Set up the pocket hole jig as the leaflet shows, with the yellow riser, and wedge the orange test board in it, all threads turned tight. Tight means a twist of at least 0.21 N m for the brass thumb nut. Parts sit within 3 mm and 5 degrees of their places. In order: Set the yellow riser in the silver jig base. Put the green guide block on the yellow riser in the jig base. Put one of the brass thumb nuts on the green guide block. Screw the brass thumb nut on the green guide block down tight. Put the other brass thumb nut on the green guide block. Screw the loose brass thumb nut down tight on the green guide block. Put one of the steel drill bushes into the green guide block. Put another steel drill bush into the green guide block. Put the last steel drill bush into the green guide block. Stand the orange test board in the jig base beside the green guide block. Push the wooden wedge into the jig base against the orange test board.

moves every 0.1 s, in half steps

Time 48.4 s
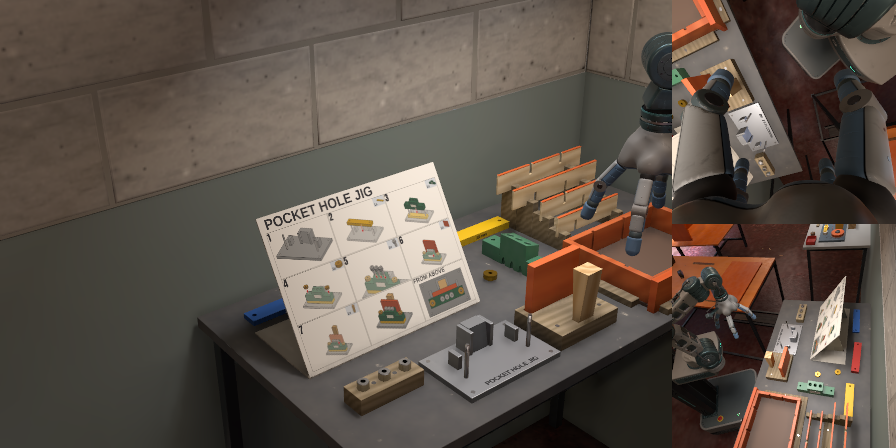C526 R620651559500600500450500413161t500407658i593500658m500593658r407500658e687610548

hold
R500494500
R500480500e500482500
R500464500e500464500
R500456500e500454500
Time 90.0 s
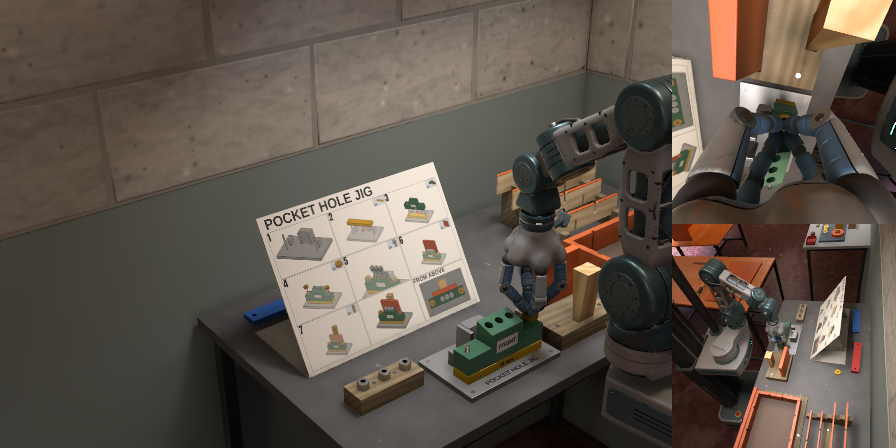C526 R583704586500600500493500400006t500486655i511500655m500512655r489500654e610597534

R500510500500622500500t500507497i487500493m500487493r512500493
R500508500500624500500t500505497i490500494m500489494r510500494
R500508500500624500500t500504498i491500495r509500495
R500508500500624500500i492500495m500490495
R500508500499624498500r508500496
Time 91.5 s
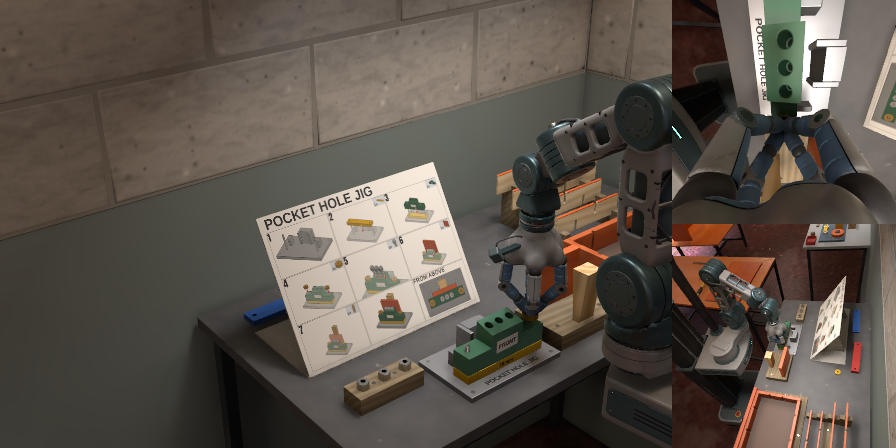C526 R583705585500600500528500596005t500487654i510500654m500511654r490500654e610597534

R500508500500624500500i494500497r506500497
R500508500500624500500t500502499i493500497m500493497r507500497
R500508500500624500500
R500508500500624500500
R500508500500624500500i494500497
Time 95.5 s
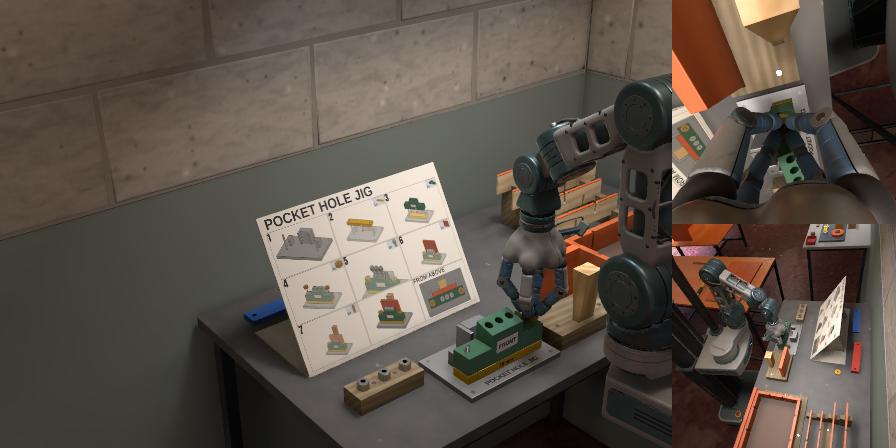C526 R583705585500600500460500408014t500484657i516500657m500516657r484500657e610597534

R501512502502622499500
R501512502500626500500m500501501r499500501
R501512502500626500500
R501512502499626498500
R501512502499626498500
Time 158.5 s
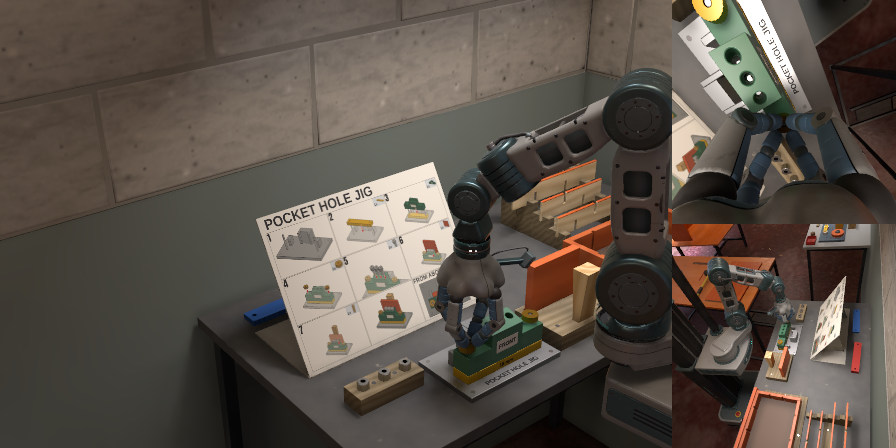C526 R551704562500600500449500414014t500484657i517500657m500517657r484500657e605597538

R500500503500378500500
R500506500500378500500
R500512500500396500500e496500514
R500514500500478500500
R502512499500568500500
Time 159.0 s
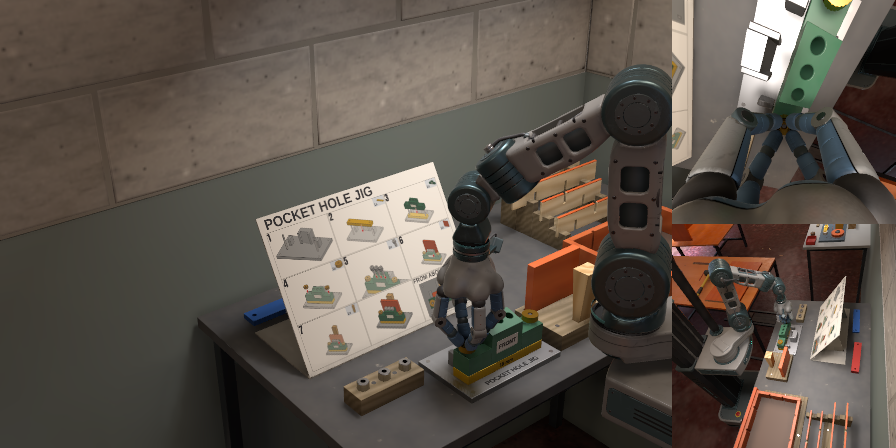C526 R551705562500600500510500401014t500484657i517500657m500516657r484500657e605597542

R502512499500614500500
R500512500499624498500r499500501
R500512500500626497500m500500501
R500512500500626497500i499500500
R500512500502626499500
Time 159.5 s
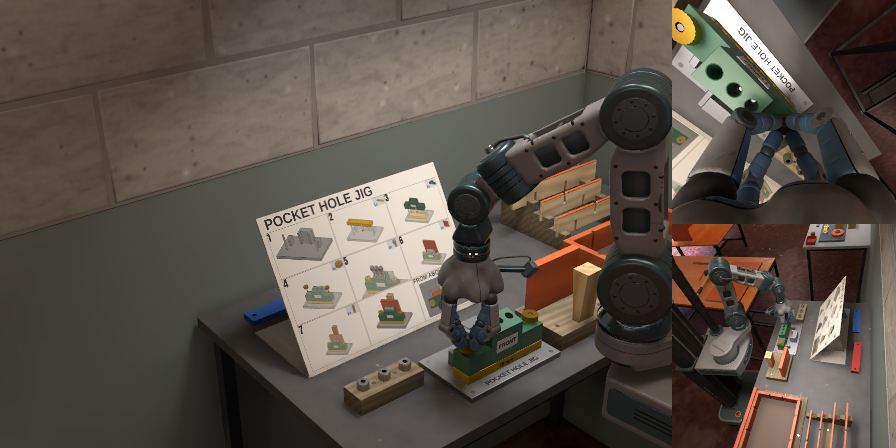C526 R551705562500600500416500446014t500484657i517500657m500516657r484500657e604597538

R500512500500626500500
R501512502499626498500
R501512502499624498500m500501501e484506487
R501512502499626498500r498500502
R501512502500626497500
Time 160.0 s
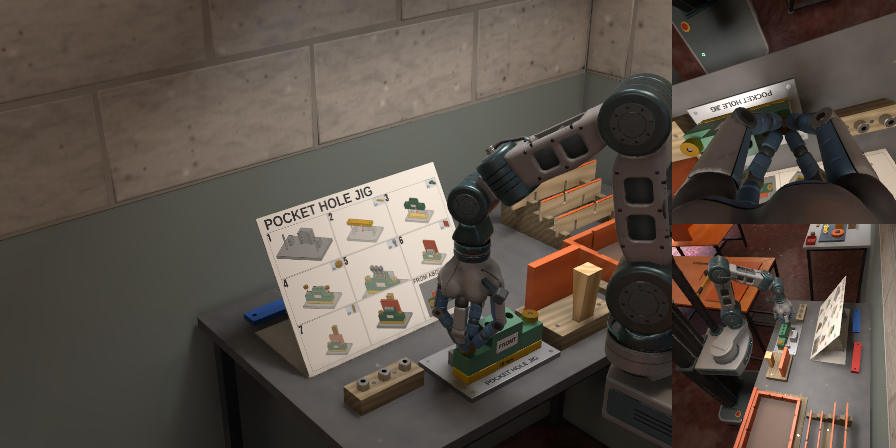C526 R551705562499600500415499552014t500484657i517500658m500516657r484500657e602598535

R501512502499626498500
R501512502500626500500
R501512502500626500500r497500502
R501514502499626498500m500502502
R501516502499626498500
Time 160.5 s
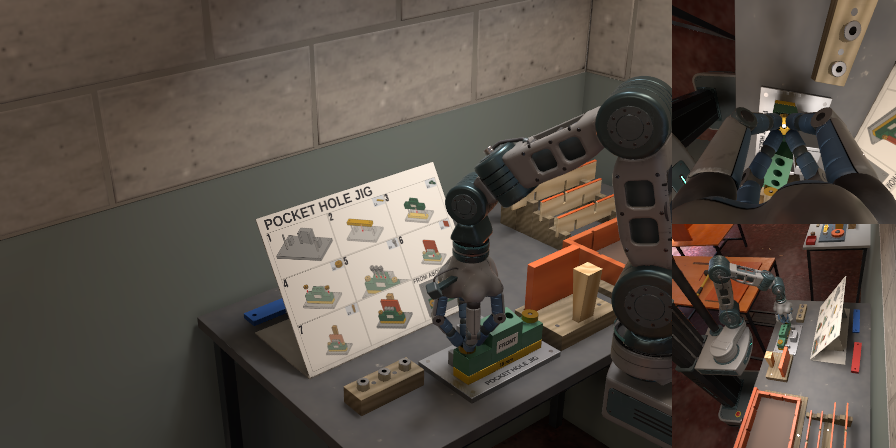C526 R551706562500600500510500599013t500483658i516500658m500515657r485500657e602598533

R501520502500624500500r496500502
R503522500500624500500
R503524500500626500500m500503502
R501526502500626500500r496500502
R503526500500626500500m500504502
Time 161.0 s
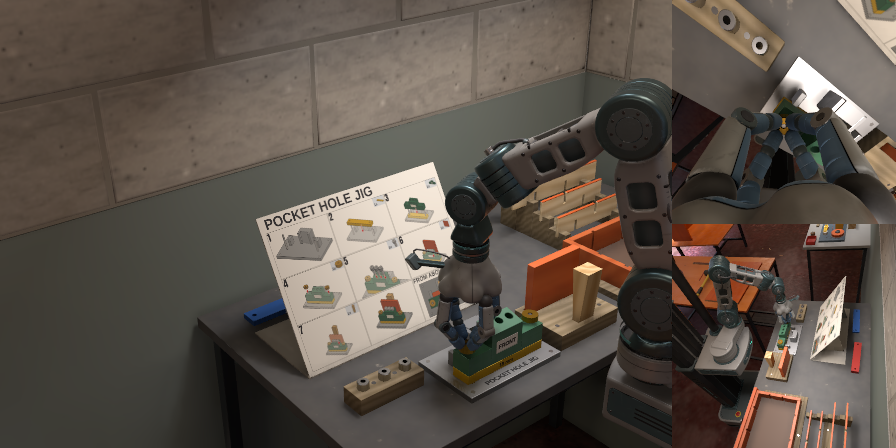C526 R551706562500600500594500535013t500483657i516500657m500515657r484500657e601599532

R501524502500626500500
R501524502500618500500
R501524502500576500500r495500502
Rm500505502r495500503
R500524500500508500500i501500500
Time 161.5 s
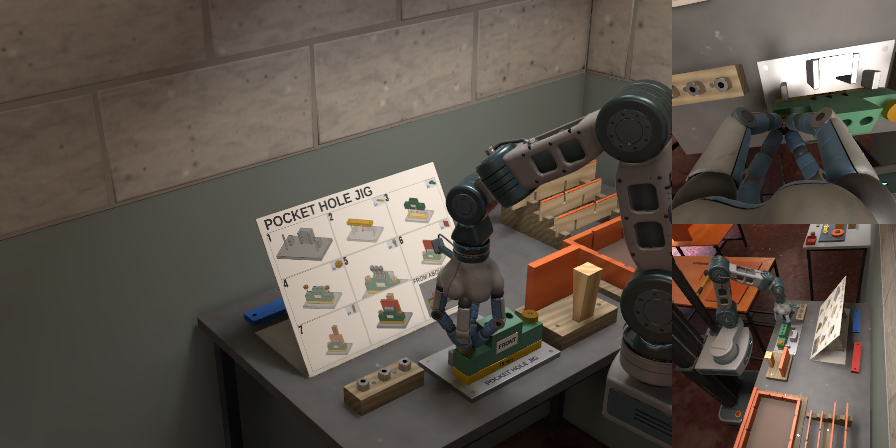C526 R551706562500600500595500470013t500484657i516500657m500515657r484500657e601599532

Rm500505503
hold
R500522500500500497500i501500501m500506503
R500510500500492497500r494500503
R501498502502476499500m500506503
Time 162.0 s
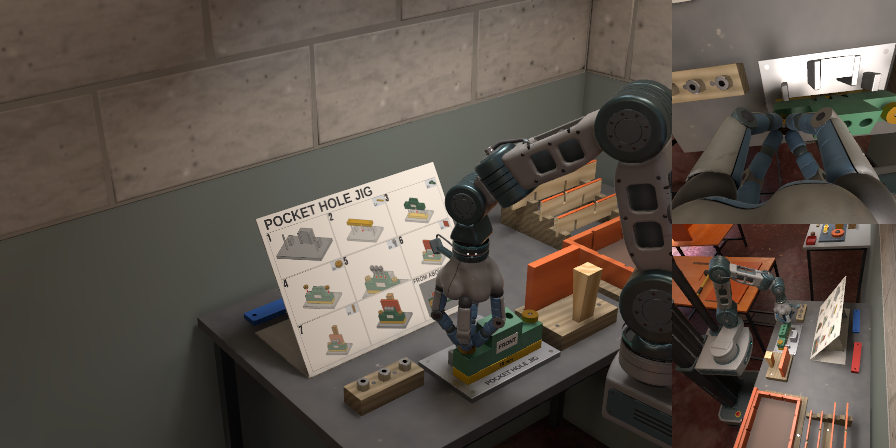C526 R551706563500600500597500475014t500484657i516500657m500517658r484500657e601599532

R503494500500440500500m500506503r494500503e506500492
R502492499500406500500m500502501
R500494500500390500500m500497499r502500499
R498498501500386500500m500496498r504500498
R500500500500386500500
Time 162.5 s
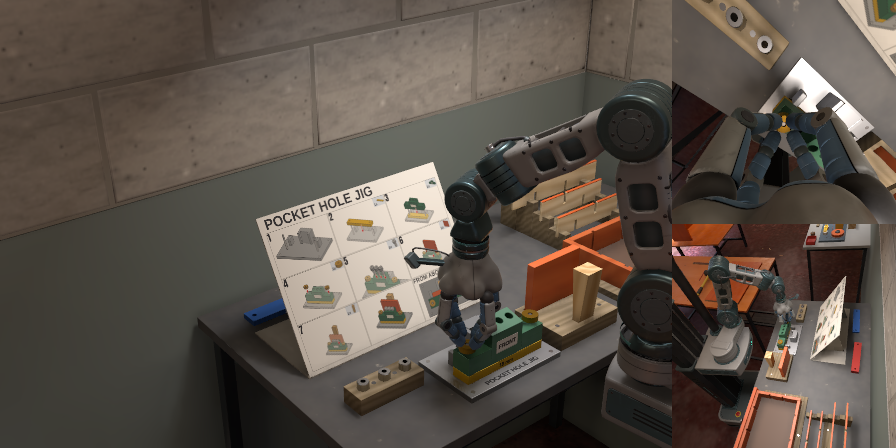C526 R551704563500600500581500559015t500484657i517500658m500518658r481500659e602599531

R502500499500386500500
R501500502500384500500
R500500503498384501500
R500500500497386500500i499500500
R500500500499386498500e498500501
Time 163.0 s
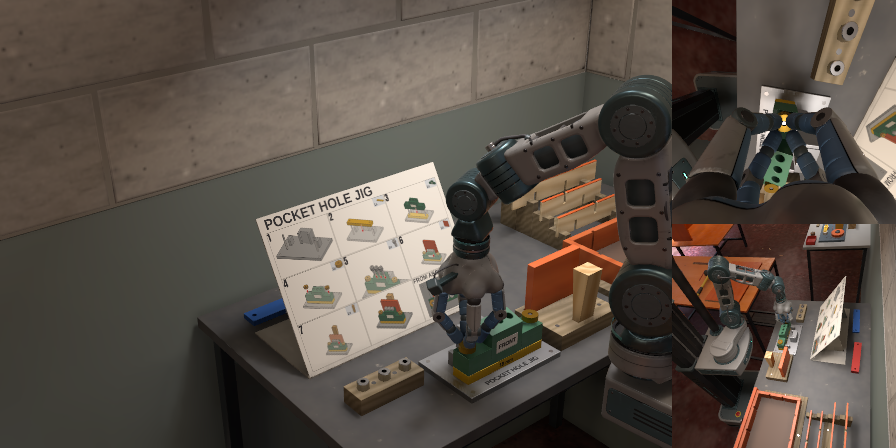C526 R551704562500600500488500599015t500484657i517500658m500517658r483500658e603598533

R500502500500384500500
R502502499500384500500
R501500502500386500500
R500500503500386500500
R500508500500386500500
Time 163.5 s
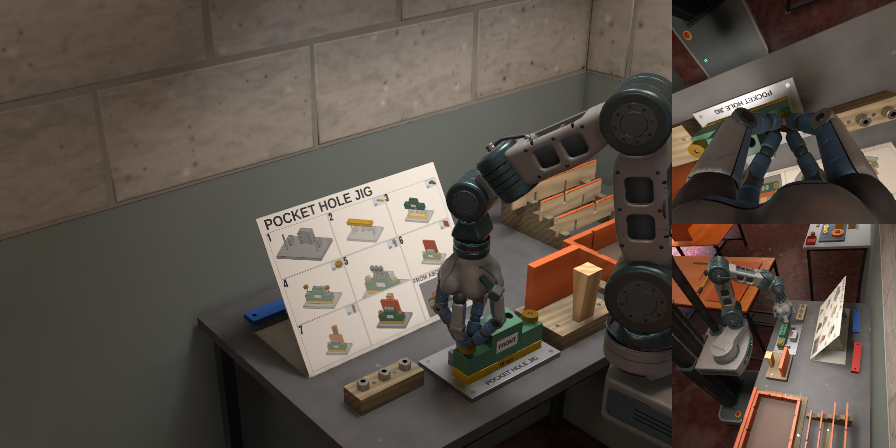C526 R551704562500600500408500539015t500484657i516500658m500517658r483500658e603598534

R500514500500400500500
R500518500500474500500
R503518500500556500500
R503522500499598498500i501500500
R500524503499608498500i502500501r501500500
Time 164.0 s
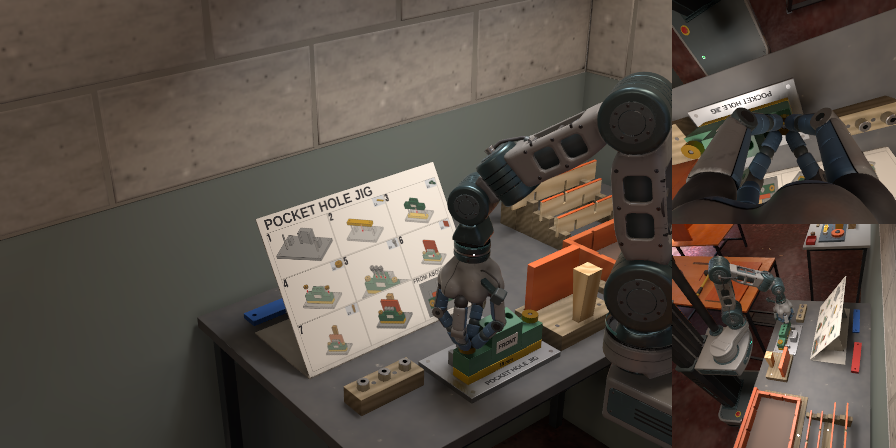C526 R551706562499600500415500553013t500484657i515500657m500517657r483500658e602598536

R501524502500610497500t500498501m500499500
R500524500500610497500i502500501r501500500
R500524500500612497500
R500524500500604500500i503500502
R500524500500568500500t500497502m500502502
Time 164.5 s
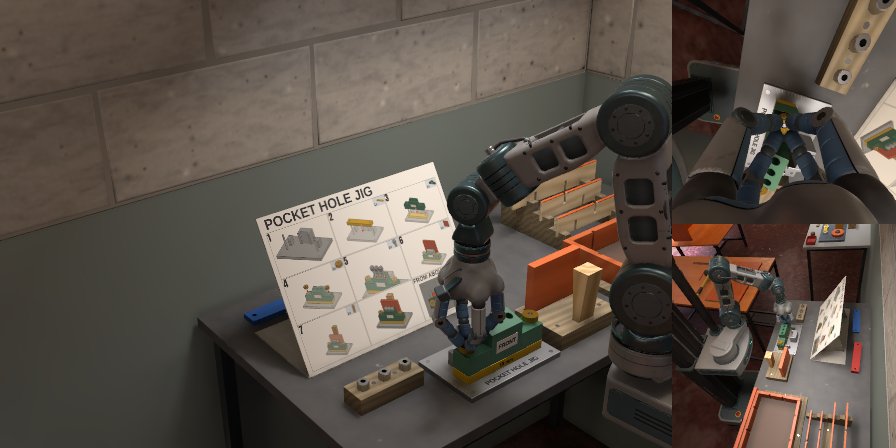C526 R551706562499600500490500600011t500485656i516500657m500515656r486500656e602598534

Rr498500501
R500524500500508497500t500496502i503500502m500503502
R500524500
Rm500504502r497500502
R500522500t500489502i511500502m500511502r490500502
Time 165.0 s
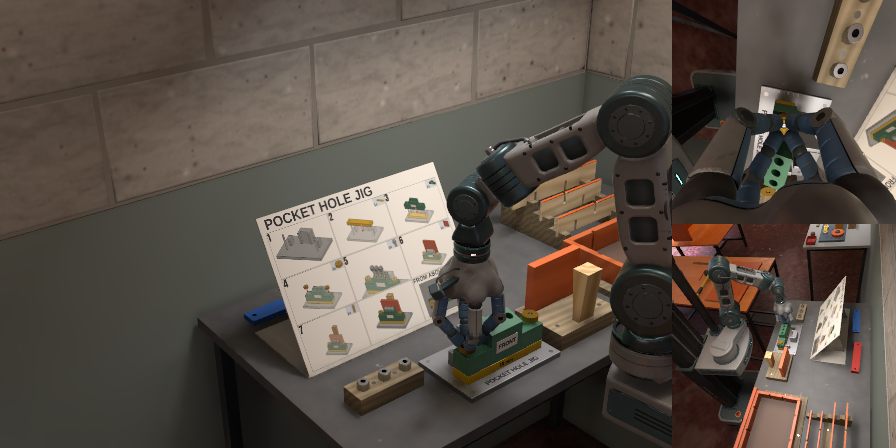C526 R551706562499600500495500600011t500485656i515500657m500515657r485500656e602598534

R500510500499504498500t500481502i518500502m500519502r482500502
R500498500t500479502i521500502m500521502r479500501
R501492502t500489501m500516501r482500501
Rt500502500i501500500m500502500r497500500
R500500500t500506499i495500499m500495499r504500500
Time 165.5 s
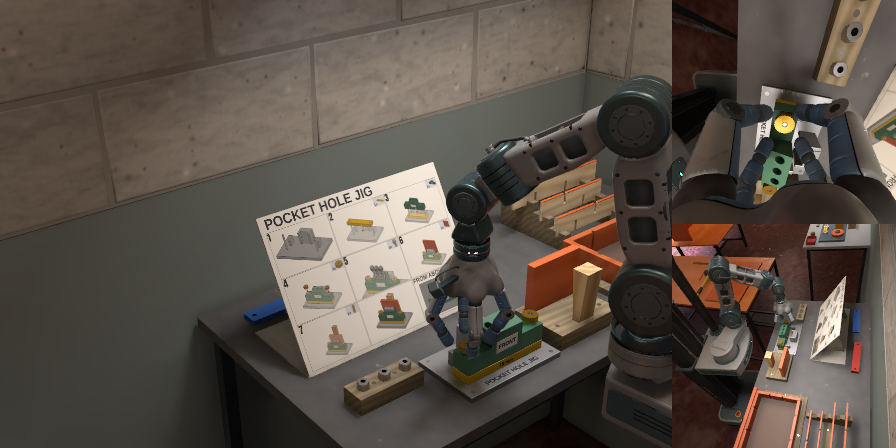C526 R551705562500600500497500600047t500468658i533500658m500534658r466500658e602598534

R497504500i494500499r507500500
R497514497e489504496
R497522497t500501500r502500500
R499516498i499500500
hold
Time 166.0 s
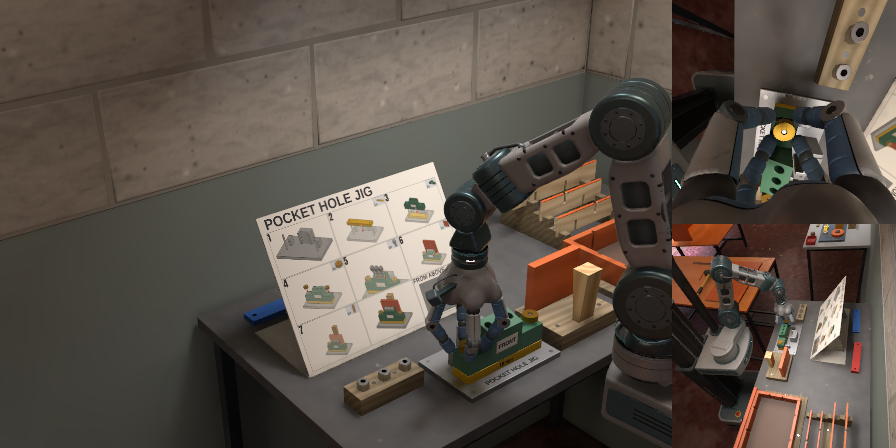C526 R551708562500600500497500600038t500472658i529500657m500529657r472500658e600599534

R501500502
hold
Rt500506500i495500500m500495500r506500500
hold
R501502502t500506500i495500500m500495500r506500500
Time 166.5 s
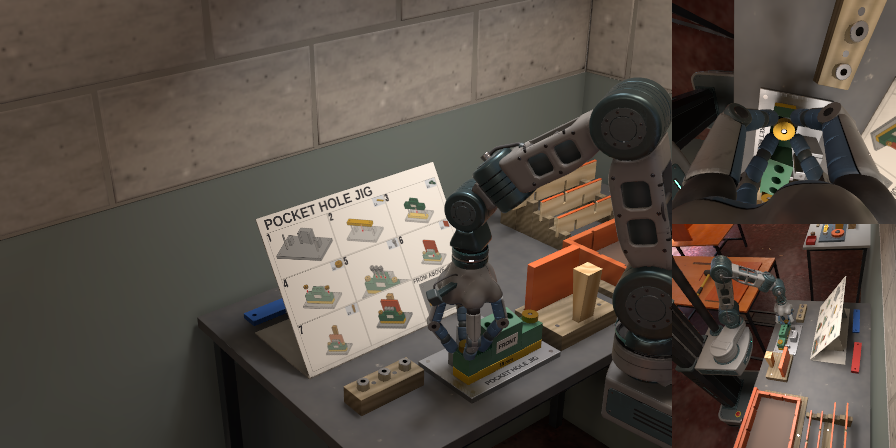C526 R551708562500600500497500600029t500477658i525500658m500525658r476500658e600599534

Rt500505500i495500500m500495500r505500500
R503502503t500501499i499500499m500499499r503500499
R501500502t500506497i491500496m500491496r510500495
R501500502500502500500t500511494i485500492m500484492r517500491
R501500502500516500500m500486493r515500492
R501500502501532502500i485500493m500485493r516500492
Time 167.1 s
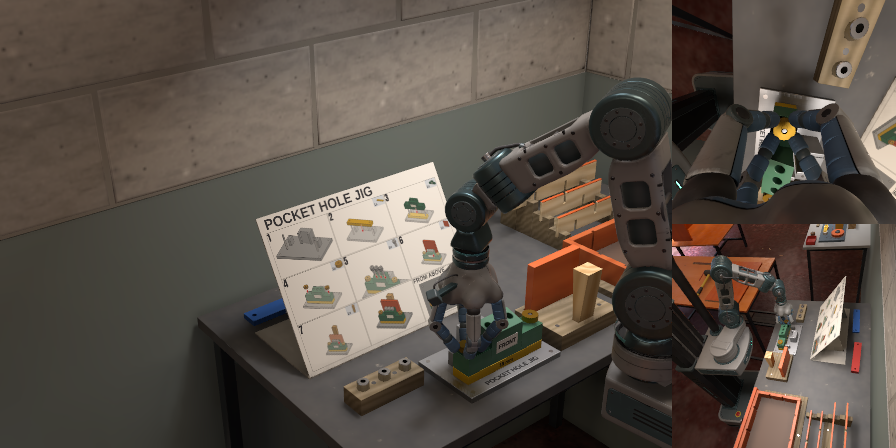C526 R551709562500600500501500600024t500479657i522500657m500522657r479500657e600599534

R501498502500540500500t500513494i481500491m500482491r519500490
R501498502500538500500t500515493i478500489m500479489r522500488
R501500502500524500500t500517491i475500486m500476487r525500486
hold
R501498502500504500500
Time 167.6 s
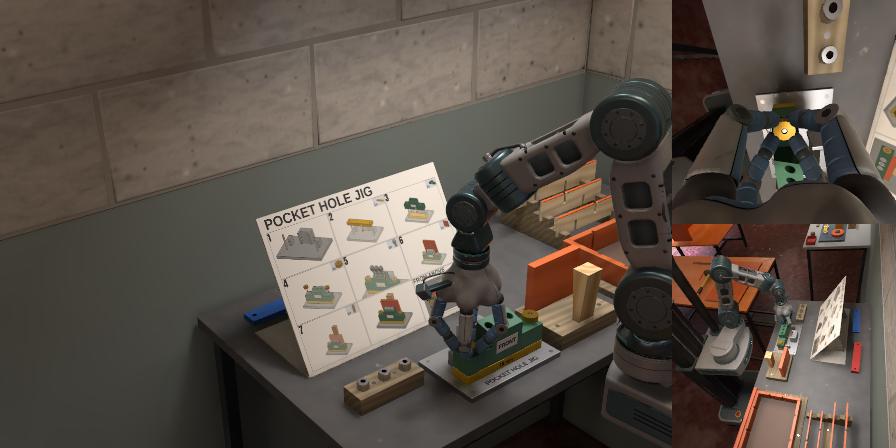C526 R551709562500600500524500597023t500479657i522500657m500522657r479500657e600599533

Rt500516492
Rt500512494i481500490m500482491r519500490
Rt500504498i493500497m500494497r507500497
R500494500t500499500i501500500m500501500r499500500
R497480500t500497500i503500500m500503500r497500500
R496464498t500497500i503500500m500503500r497500500
R490462498500492500500
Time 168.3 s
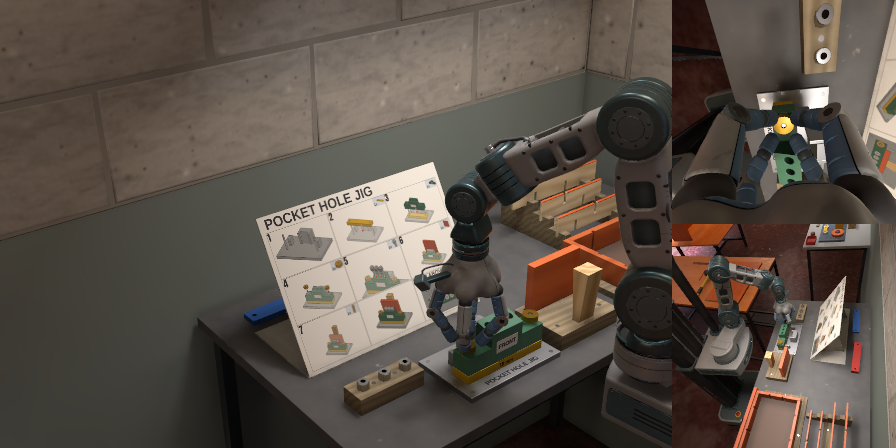C526 R550704562500600500525500597030t500476657i525500657m500525657r476500657e602599532

R485474497500478500500t500498500r497500500
R473482502500458500500t500498500i501500500m500502500
R464488504500442500500i501500500r498500500
R457496504500430500500i501500500
R456504503500424500500r499500500
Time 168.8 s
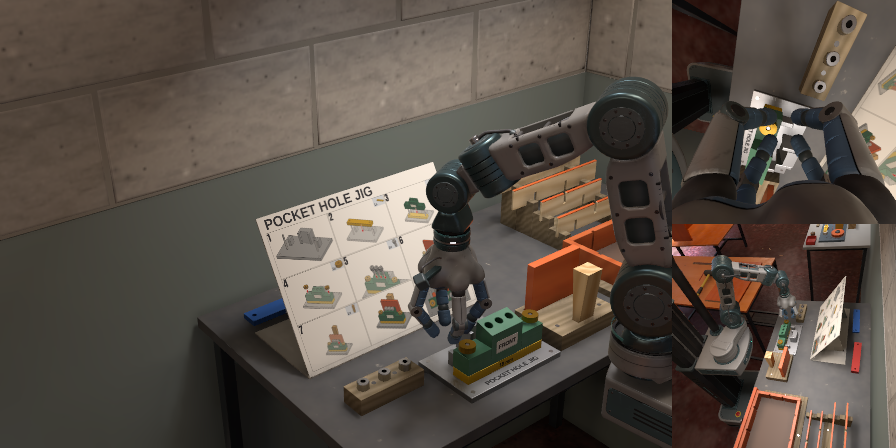C526 R542700563500600500477500597034t500474657i526500657m500527657r473500657e599599534

R456512503500420500500i501500500
R457518501500420500500
R458524503500422500500
R460528502500422500500
R462530500498422501500e460518515
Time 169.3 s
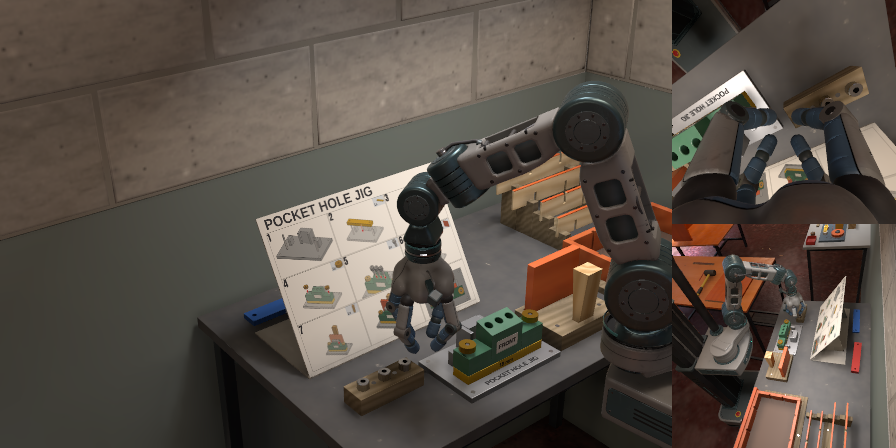C526 R531706563501600500418500557035t500473657i527500657m500527657r473500657e588602540

R462530500498424501500
R467532498500434500500
R474532500501450502500
R486534501500472503500
R496532501
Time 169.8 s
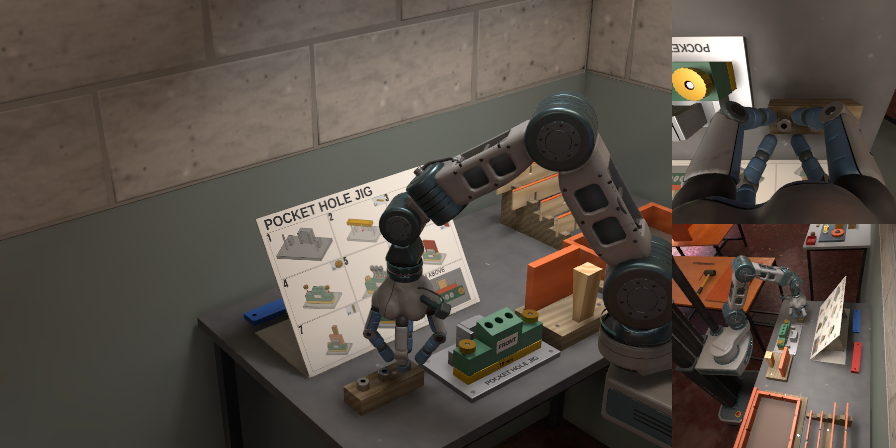C526 R524715563500600500401500516035t500473657i527500657m500527657r473500657e579606544

R501520502
R502506499500500500500
R502500499
hold
Rt500505500i495500500m500496500r506500500
Rt500511500i489500500m500490500r512500500
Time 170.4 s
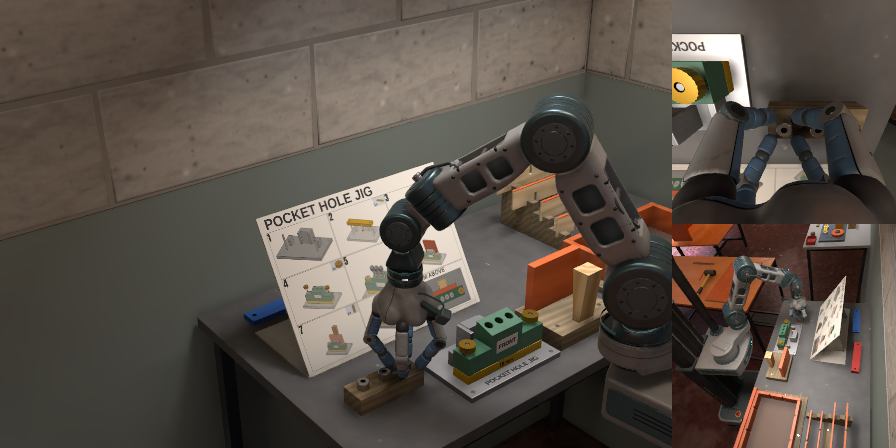C526 R524717563500600500401500516033t500474657i526500657m500526657r474500657e578607544

Ri489500500m500490500r511500500
Rt500501499i496500499m500497499r504500498
Rt500504497i492500496m500492496r509500495
Rt500509495i485500492m500486492r515500491
R500496500t500511495i483500491m500484492r517500491
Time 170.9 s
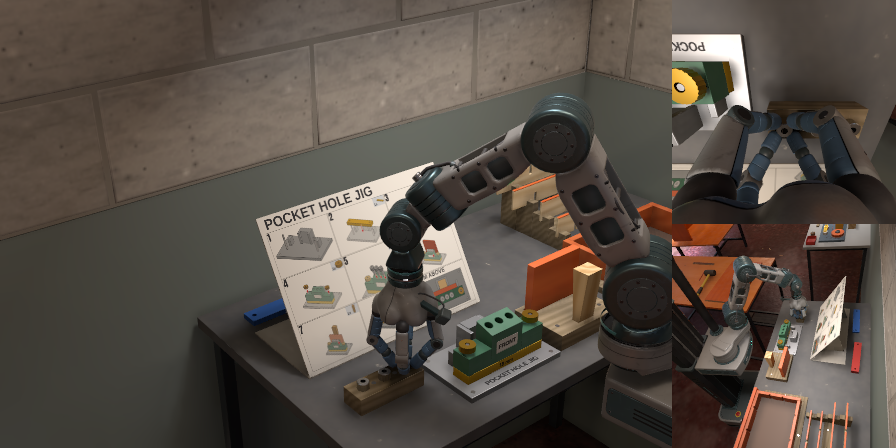C526 R524717563500600500401500516017t500483656i518500657m500519656r483500656e578607544

R500484500t500509496
R500468500
R501458502
R507454502
R527452504504500502500
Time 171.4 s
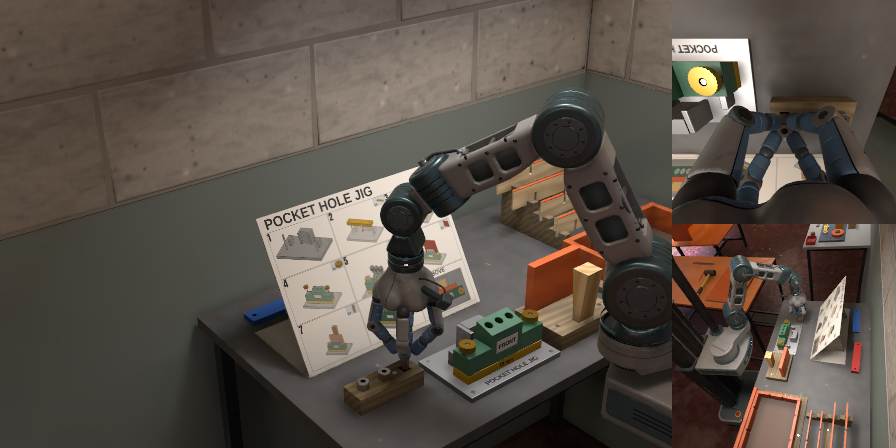C526 R524709563499600500401499516016t500483656i518500656m500518656r483500656e582605543

R550450508508500504500
R574442512511500507500
R591434516512500508500
R603434519512500508500
R609440519514500507500e621492437
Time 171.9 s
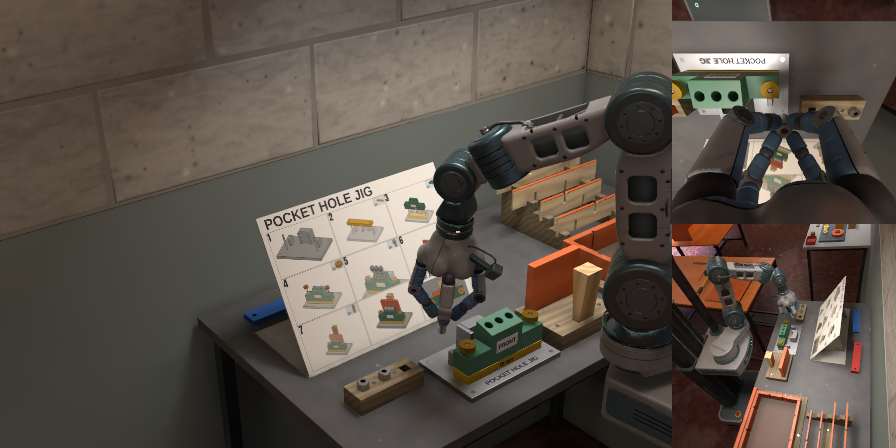C526 R544693567492599509402491515016t500483656i518500656m500518656r483500656e608597533

R613462524514502507500e612506431
R612484527514502507500e594516425
R600504527512500505500e561518426
R579514523510500502500e529512435
R550518516506500501500e505506462
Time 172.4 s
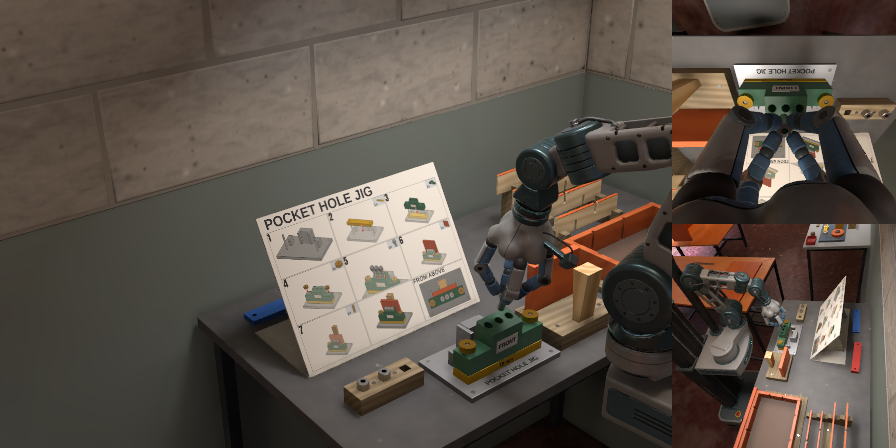C526 R570689573485597520403482514016t500483656i518500656m500518656r483500656e629600514

R525518511503500500500e496500485
R509510508
hold
R500500500
hold
hold
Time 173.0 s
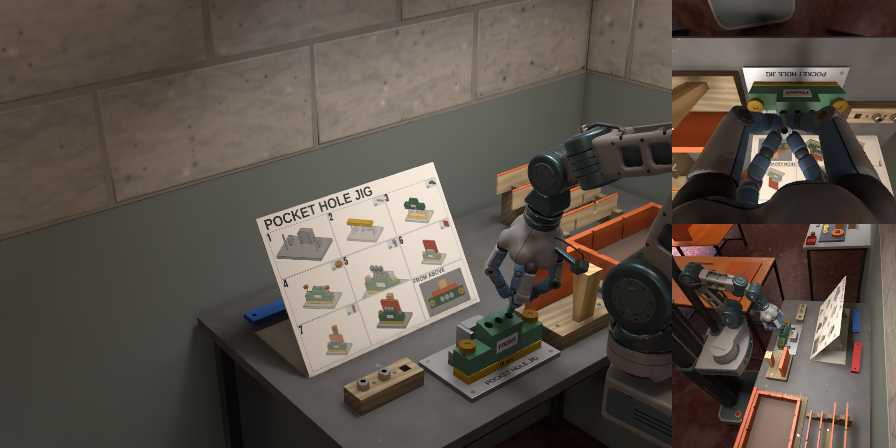C526 R573692575485597521403482514016t500483656i518500656m500518656r483500656e628600512

hold
R501504502
R500510503
R498514504
R497518505
R495522507
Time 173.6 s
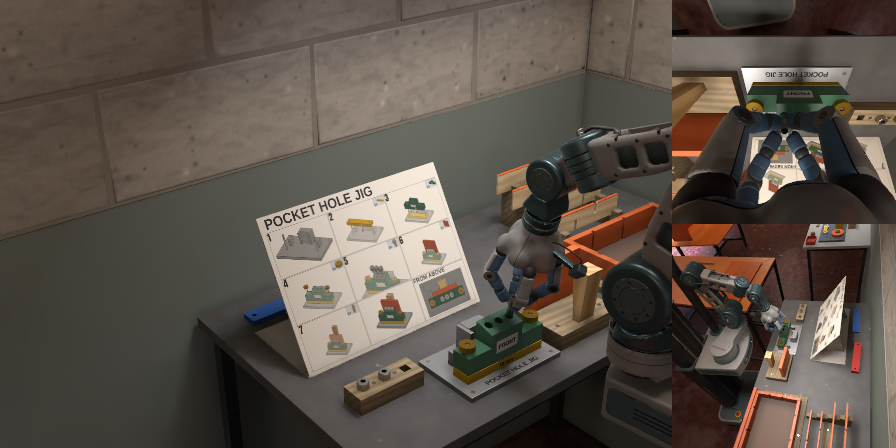C526 R573695576485597521403482514016t500483656i518500656m500518656r483500656e626599514

R494526508
R495528507
R497524505
R498516504
R498510504
